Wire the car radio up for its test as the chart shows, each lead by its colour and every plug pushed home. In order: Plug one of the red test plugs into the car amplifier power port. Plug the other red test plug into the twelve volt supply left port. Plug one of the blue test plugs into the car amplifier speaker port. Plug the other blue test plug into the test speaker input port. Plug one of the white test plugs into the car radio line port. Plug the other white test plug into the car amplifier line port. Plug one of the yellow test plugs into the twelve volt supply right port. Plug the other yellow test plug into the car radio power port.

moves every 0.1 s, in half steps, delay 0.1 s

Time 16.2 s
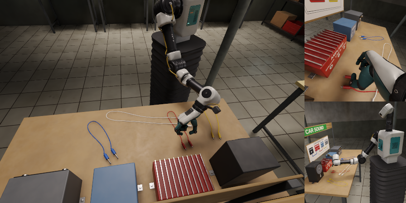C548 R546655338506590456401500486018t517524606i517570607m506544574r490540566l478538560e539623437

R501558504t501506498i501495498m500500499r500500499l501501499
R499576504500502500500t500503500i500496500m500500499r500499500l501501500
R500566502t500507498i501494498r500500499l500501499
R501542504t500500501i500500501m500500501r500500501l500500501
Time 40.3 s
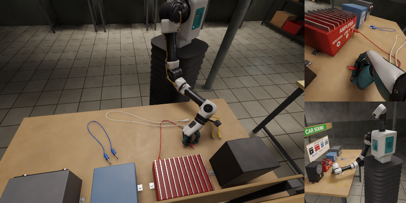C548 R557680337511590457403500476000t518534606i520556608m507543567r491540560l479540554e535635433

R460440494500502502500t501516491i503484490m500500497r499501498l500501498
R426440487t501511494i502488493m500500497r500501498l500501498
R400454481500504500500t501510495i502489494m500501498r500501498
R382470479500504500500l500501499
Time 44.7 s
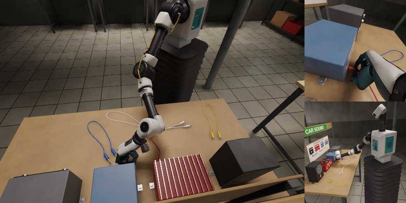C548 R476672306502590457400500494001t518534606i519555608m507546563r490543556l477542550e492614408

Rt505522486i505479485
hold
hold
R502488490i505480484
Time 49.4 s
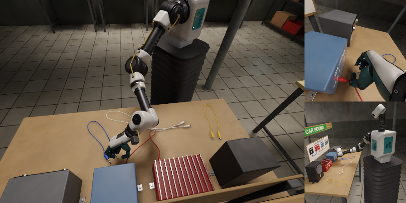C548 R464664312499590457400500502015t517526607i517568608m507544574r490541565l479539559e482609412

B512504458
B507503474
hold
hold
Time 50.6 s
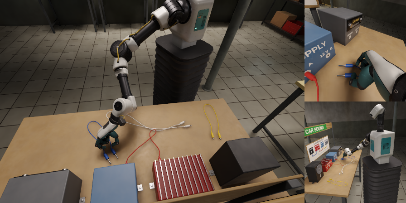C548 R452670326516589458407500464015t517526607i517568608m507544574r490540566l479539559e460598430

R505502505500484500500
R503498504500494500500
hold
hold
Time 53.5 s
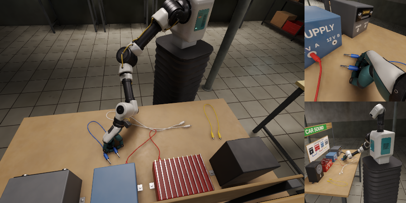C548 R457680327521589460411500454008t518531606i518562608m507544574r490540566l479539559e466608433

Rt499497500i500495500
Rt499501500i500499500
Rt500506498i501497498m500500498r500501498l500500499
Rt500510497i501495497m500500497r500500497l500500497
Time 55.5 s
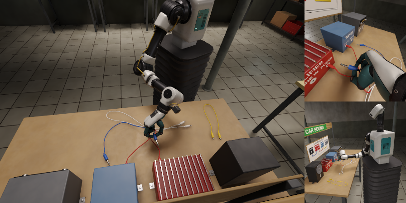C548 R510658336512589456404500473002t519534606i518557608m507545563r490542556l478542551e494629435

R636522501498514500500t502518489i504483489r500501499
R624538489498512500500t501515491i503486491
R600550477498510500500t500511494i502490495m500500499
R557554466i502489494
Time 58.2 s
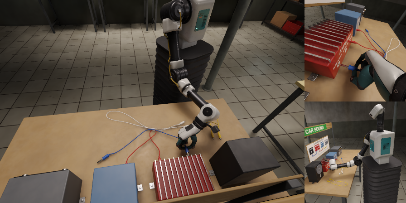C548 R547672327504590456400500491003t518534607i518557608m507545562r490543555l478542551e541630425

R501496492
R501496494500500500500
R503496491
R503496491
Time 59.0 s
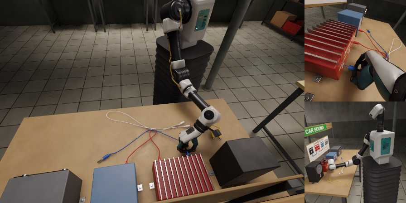C548 R547672323504590457400500491003t518534607i518557608m507545562r490543555l478542551e543628422

hold
hold
R501496496
R501496492
R502496489i502489494
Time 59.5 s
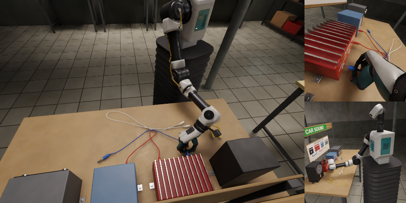C548 R547672323504590457400500491003t518534607i518557608m507545562r490543555l478542551e543627421

R504496487t502514492i503486492
R505494483t503516491i504484491
R504496485t503518489i504483489
R506494485t503520487i504481487
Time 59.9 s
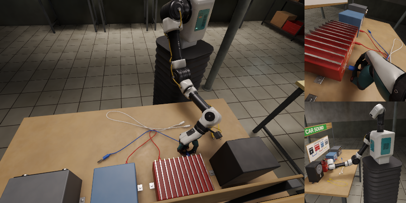C548 R548672321504590457400500491003t517534606i518557608m507545562r490543555l478542551e544626419

R507492483t504522486i505479486
R508492478
R508492476
R507492481
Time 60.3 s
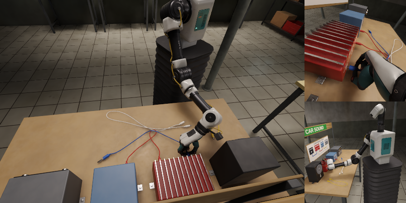C548 R548672319504590457400500491002t517534606i518557608m507545562r490543555l478542551e545624417

R506490485
R506492489
R507492491
hold
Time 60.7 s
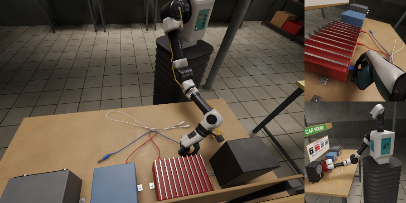C548 R548672317504590457400500491002t516534606i518557608m507545562r490543555l478542551e546623416

R504494489
hold
R504492489
R501492496
R500494502
R501494504
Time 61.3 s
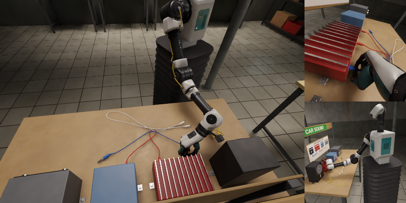C548 R548672317504590457400500491002t517534606i518557608m507545562r490543555l478542551e545623416

R499496506
hold
Rt504521486i504481488
Rt503517490i503485491
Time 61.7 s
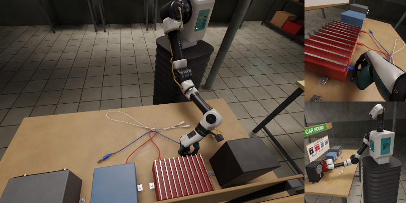C548 R548672318504590457400500491002t518534607i519557608m507545562r490543555l478542551e545624417

Rt503512493i502489494m500501499l500501499
Rt502513492i502488494
Rt502511493i502490495
Rt502513492i502488494m500500501l500499501
Rt501507496i501494497m500500501
R500494502t500500501i500499500m500499500l500501500
R500492502t500498500i500502500m500500499l500501499
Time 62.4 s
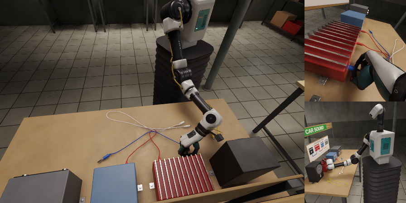C548 R548672318504590457400500490004t519533607i518557608m507546562r490543555l478542551e545624417

R500490502t500496500i500504500
R499482506t500491499i499511499m500499503r500499502l500499501
R498466513t498489499i498513499m500498507r500499504l501497505
R479454518500502500500t499493499i499509499m500499506r500498507l501498505
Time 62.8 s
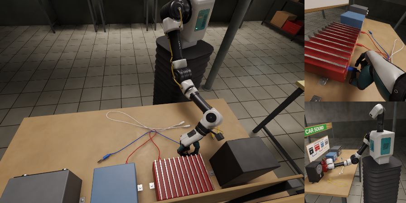C548 R548669318504590457400500491014t518526607i518565608m507545563r490543556l477542550e544624417

R445444520498506500500t499498500m500500506r500499504l501498506
R408452518498510500500m499500506r500497504l500500502
R380468510498512500500r500498503l500500502
R367484505498512500500t500501500m500500504r500499503l500500502
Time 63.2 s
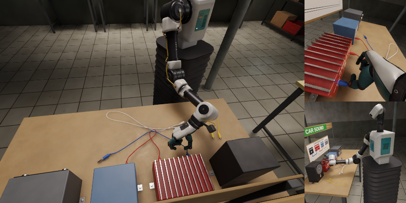C548 R534660321502589455400500495021t517522607i517571607m506544571r490540562l478540556e535628420

R362492501498510500500m500500502r500500502
R364494501498510500500r500500502
R366496501498510500500r500500502l501500501
R366500501498512500500r500501501l501499502
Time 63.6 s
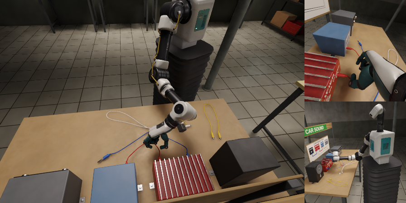C548 R505659321499589454400500503020t517523607i517571607m506544574r490539565l478540558e513627420

R366504501498510500500l501500501
R366506499498510500500l500499501
R364508499498510500500
R364514499498512500500
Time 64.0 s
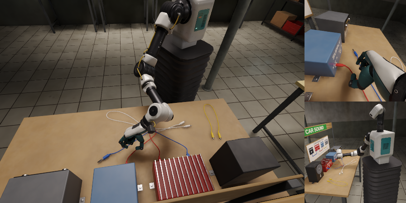C548 R477661320495588453401500510020t517523607i517571607m506544574r490540566l479539560e492620420

R368520498498512502500
R390528499498510502500
R421538499498508500500
R460534501498506500500
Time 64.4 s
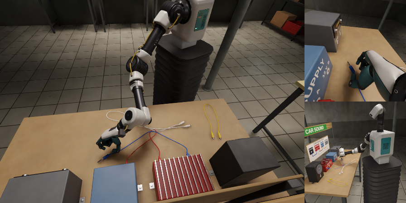C548 R451667319492588453402500518020t517523607i517571607m506544574r490540566l478539560e482613419

R484520503
hold
hold
hold
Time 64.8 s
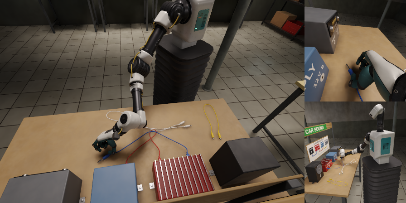C548 R447671319491587452402500520020t517523607i517571607m506544574r490540566l478539560e484613417

R502498502
hold
hold
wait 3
R503494504
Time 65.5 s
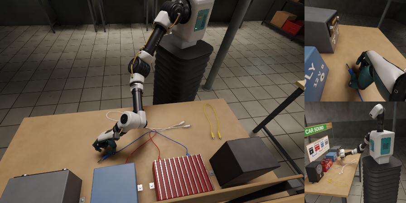C548 R448671319490587452402500520020t517523607i517571607m506544574r490540566l478539560e485614417

hold
hold
hold
R496514489500502500500
R494532479
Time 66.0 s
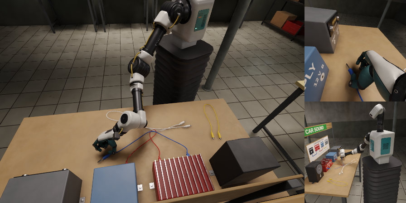C548 R448671319490587452402500520020t517523607i517571607m506544574r490540566l478539560e484614417

R503540483500502500500
R505532495
R504520501
R501508504
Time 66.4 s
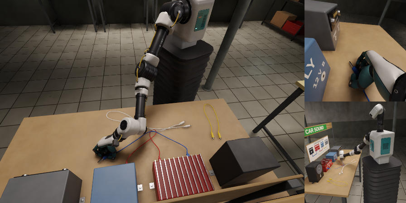C548 R447679316490587453402500521020t517523607i517571607m506544574r490540566l478539560e495614409

R503502506
hold
Rt499500500
hold
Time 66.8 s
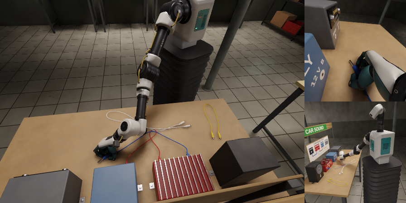C548 R447680316490587452402500521020t518523606i517571607m506544574r490540566l478539560e497614408

hold
R501498504t499505500i500496501
R501500504
Ri500495500
Ri501495500
Ri501495500
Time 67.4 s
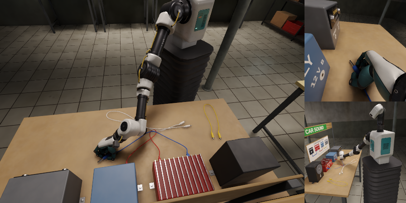C548 R447680316490587452402500521014t518527606i517567608m506544574r490540566l478539560e498613408

Rt499497500i500495500
Ri500495500
Ri500495500
hold
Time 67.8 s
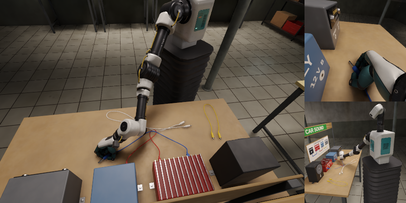C548 R447680316490587452402500521012t518526606i518562607m506544574r490540566l478539560e498613407

R505500505i500495501
hold
Ri500495500
Rt500502500i500499499
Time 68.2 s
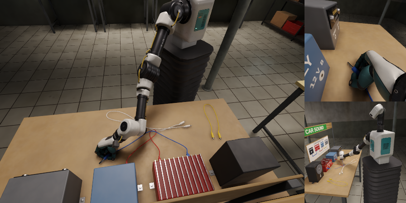C548 R447680316489587452402500521011t517525606i518558608m506544574r490540566l478539560e498613408

Rt500506499i501496497m500500498r500500498l501501498
Rt500509498i501494496m500500497r500500497
Rt500508498i501493496m500500497l501500497
Rt500508497i502491496m500500497r500500497l500500497
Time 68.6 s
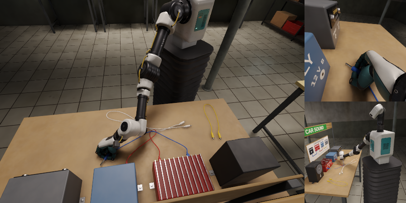C548 R447680316490587452402500521006t518530605i519556607m506544572r490540564l479540558e498613408

Ri502490496m500500497r500500497
Rm500500497r500500497l500500498
Rm500500497r500500497l501501498
hold
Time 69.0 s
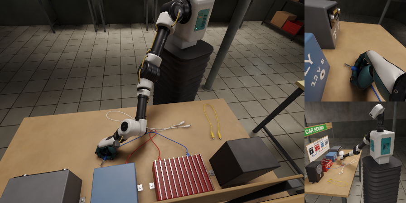C548 R447680316490587452402500521003t518533605i520557608m506544568r490540560l479540555e498613408

Rt500503499m500500497l500500498
Rt500501499i500495497m500500499l500500499
R501500506t500499500i500500499m500500501r500500501l500499501
R501498508t500497500i500502500m500500502
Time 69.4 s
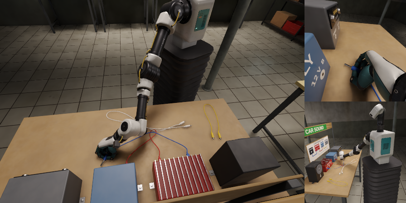C548 R447680316490587452402500521003t518533606i519557609m506544566r491540559l479540553e498613408

R502498512t500496500i500504500
R504498513t499493500i499509500m500500503r500500502l500500502
R504498513t499493501i499510500m500499505r500501503
R504498511t498494501i498509500m500499505r499501503
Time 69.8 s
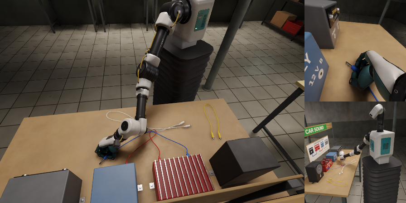C548 R447680317490587452402500521012t518527606i519563608m506544569r491540561l479539555e496614410

R503498508m500500504r499501503l500500502
Rt499501500i499498499r500500504l500500503
Rt499506499i500493498m500500499r500500501l500500501
Rt500509498i501489497m500500497r500500497l501501498
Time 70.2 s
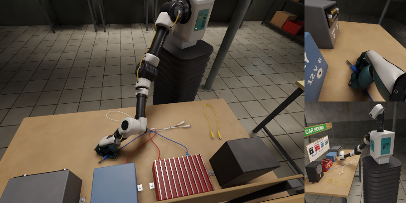C548 R448680317490587452402500521017t518524606i517568607m506544573r490541565l478539558e495615411

Rt500509498r500500497
R501498504t500507498i501494498m500500497r500500497l501501498
R501498504t500504500i501497500m500500497r500500497l500500498
Rt500500501i500498501m500500497l500500498
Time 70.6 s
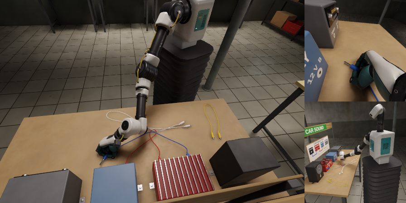C548 R448681317490587452402500521004t518532604i518560605m506543569r490541562l479540556e495615411

Rt500501501i500498500m500500497r500500497l500500498
Rt500502500i500497499m500500497r500501497l500501498
Rt500503499i501496498m500500497l500501498
Rt500504498i501495497r500501498l500501498
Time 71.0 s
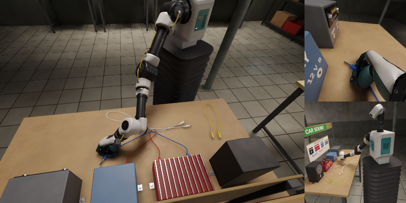C548 R448680317490587452402500521004t518533605i518560606m506543566r490541558l478541553e495615411

Ri501494497m500501498
Rt500507498i501491497r499501499
Rt500506498m500501499
Rm500501499
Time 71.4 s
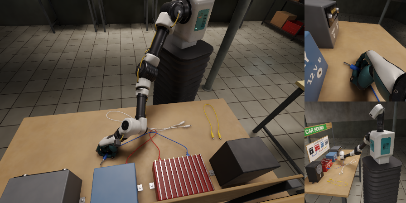C548 R448680317490587452402500521003t518534605i518559606m506544563r490542557l478542551e495615411

R501488504t501513494i503486492m500500501
R503470504t502519490i504481488
R517448503t502517491i504482488m501500500
R540436509500498500500t503514494i503485491m500501498r500501499l500500499
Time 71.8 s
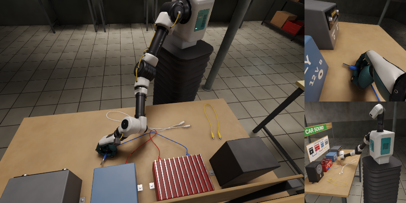C548 R448677318490587452402500521002t517535605i518558607m506545564r490542556l478542551e493615412

R566434517500496500500t502511496i502488493
R595444522500494500500t503513495i503486492
R618454524500494500500t503515493i504484490
R628466525502494500500t503518491i504482488m500500501
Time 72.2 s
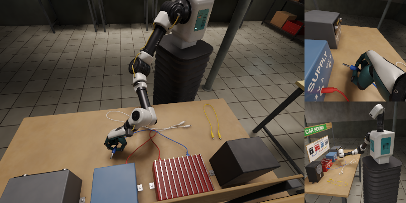C548 R463666321491587452402500518003t517534605i518558607m506546562r490543556l478542550e485616419

R630472524502494500500t504520489i505480486
R630476524500494500500t504520488i505480485
R622482526500494500500
R601488521500494500500
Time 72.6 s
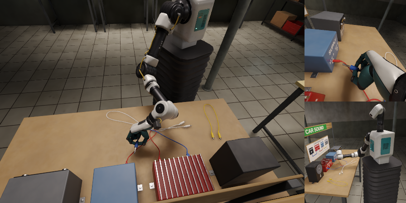C548 R489660326493587452401500514002t517535605i518558607m506546563r490543556l478542550e494623423

R571494514
R538498508t504519490i505480486
Rt504515493i504483489m500500499
Rt503510496i503487492m500500498r500501499l500501499
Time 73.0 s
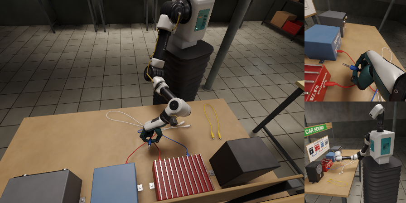C548 R502660329493588452401499512002t517535605i518558608m506546563r490543556l478542550e505629425

R500496502t502508497i502489493m500500499l500501500
Rt502508497
Rm500500501l501500501
B503506503
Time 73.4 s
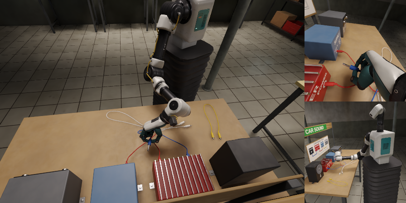C548 R501660329494588452401499512003t517534606i518558608m506546562r490544555l477543550e505629425

B508517510
Rr500499501 B513531519
B517543527
B520551532
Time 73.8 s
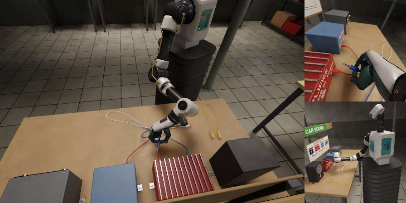C548 R516660328496588452400500508003t517534606i518558608m506546562r490543556l478543551e515629425

R508496501 B522554534
B522553533
B519548530
B516539525
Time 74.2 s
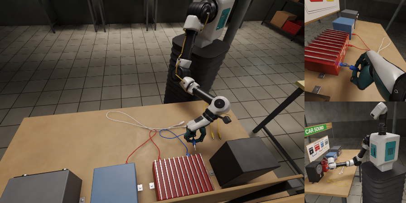C548 R559660331500588452400499498003t517534606i518558608m506546562r490543556l478542551e545629426

B511526517
B505512508
R492498500500498498500
hold
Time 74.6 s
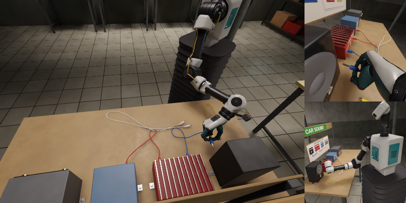C548 R576660333502587452400499494003t517534606i518558608m506546562r490543556l478542551e561628427

hold
R506496502
hold
hold
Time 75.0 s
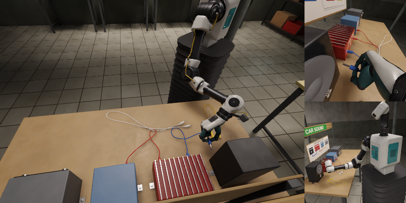C548 R574660332503588452400500493003t517534606i518558608m506546562r490543556l478542551e560628427

hold
hold
hold
hold
